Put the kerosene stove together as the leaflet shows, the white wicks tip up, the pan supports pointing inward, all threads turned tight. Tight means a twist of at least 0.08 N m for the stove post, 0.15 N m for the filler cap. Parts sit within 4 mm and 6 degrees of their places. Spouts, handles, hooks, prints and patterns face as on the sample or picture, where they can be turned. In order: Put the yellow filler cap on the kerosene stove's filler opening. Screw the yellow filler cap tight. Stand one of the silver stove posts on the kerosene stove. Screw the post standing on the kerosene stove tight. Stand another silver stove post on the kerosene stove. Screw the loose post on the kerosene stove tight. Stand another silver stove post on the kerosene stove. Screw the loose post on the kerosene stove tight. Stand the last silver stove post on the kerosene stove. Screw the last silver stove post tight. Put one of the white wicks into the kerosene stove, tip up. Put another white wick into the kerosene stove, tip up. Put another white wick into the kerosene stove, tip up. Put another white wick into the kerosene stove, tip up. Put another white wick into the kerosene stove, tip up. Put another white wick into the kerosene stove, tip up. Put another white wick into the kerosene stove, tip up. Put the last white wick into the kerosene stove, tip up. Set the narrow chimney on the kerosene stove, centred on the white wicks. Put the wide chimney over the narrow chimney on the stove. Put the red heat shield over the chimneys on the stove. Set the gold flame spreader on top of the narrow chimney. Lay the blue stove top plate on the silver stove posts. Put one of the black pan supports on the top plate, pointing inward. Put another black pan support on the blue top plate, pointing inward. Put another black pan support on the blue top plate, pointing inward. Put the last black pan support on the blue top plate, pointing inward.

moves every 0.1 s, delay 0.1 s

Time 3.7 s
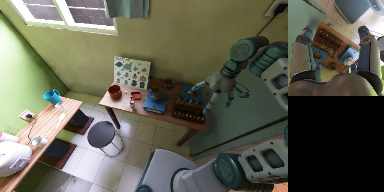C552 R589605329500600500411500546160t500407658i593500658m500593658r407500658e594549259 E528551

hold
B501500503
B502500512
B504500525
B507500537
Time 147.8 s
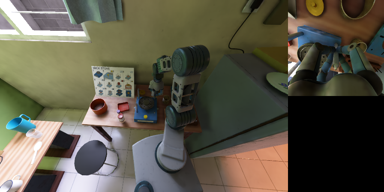C553 R527663378500600500582500442008t500486654i513500655m500514654r486500655e543551325 E489552

hold
hold
hold
R500500500500498500500t500509495i483500490m500484491r516500490
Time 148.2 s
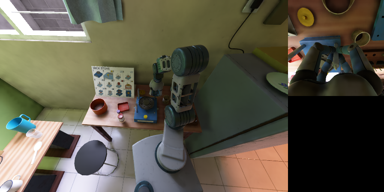C553 R527663378500600500562500422008t500486654i513500655m500514654r486500655e543551326 E489552

R500499500500493500500t500499500i499500500m500499500r499500500
R500499500500475500500t500498500i502500500m500502500r498500500
R500500500500456500500t500497500i503500500m500504500r497500500
R500500500500446500500
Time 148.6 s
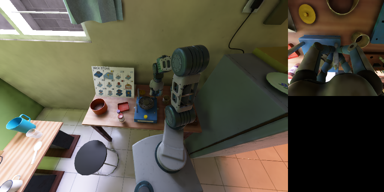C553 R527663378500600500574500433012t500484655i515500656m500516655r484500655e543551325 E489552

R500500500500445500500
R500500500500445500500t500499500i503500500r498500500
R500500500500445500500t500497501i505500501m500503501r496500501
R500500500500445500500t500495502m500504502r495500502
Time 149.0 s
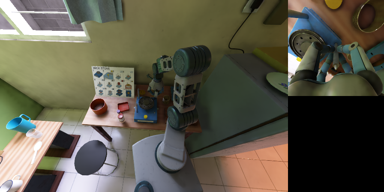C553 R527663378500600500600500505017t500483655i517500656m500518655r482500655e545552326 E489552

R500500500500445500500t500495502i504500501m500504502
R500500500500445500500i503500501r497500501
R500500500500445501500t500498501m500502501r498500501e508503500
R500500500500445501500
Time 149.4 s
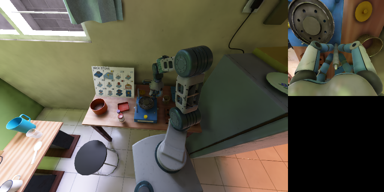C553 R527663378500600500565500576025t500477657i522500657m500522657r478500657e547552326 E489552

R501500500500445500500
R500500500500445500500m500501500
R500500500500445500500
R500500500500445500500
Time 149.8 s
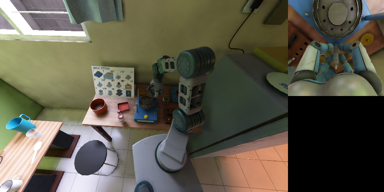C553 R527663378500600500491500600027t500477657i523500657m500523657r476500658e549553326 E489552

R500500500500445500500
R500500500500445500500
R500500500500445500500
R500500500500445500500
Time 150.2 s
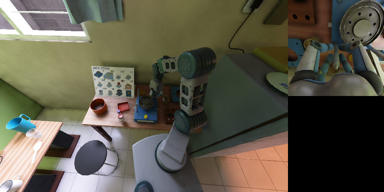C553 R527663378500600500422500562028t500477657i523500657m500523657r476500658e550554326 E489552

R500500500500445500500
R500500500501445500500
R500500500501445500500
R500499500500445500500
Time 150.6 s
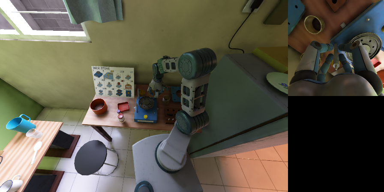C553 R527663378500600500401500487028t500477657i523500657m500523657r476500658e551554326 E489552

R500499500500445500500
R500500500500445500500e504504499
R500500500500445500500
R500500500500445500500
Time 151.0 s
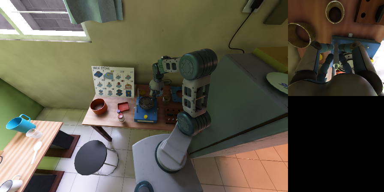C553 R527663378500600500441500420028t500477657i523500657m500523657r476500658e552555326 E489552

R500500500501448500500
R500500500501467500500
R500500500500488500500
hold
